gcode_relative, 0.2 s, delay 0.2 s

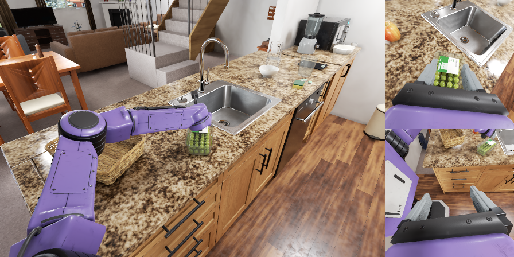R 367 -54 1245, -8 78 -63, 99 14 5, 94. L 673 556 1044, 64 52 -57, 63 -78 0, 59. Camera 114 61 1511, 60 57 -56, 69 -72 0

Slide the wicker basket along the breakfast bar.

T2 G91 G1 X27.5 Y23.7 Z-12.3 A0.9 B-1.6 C0.1 S59.0
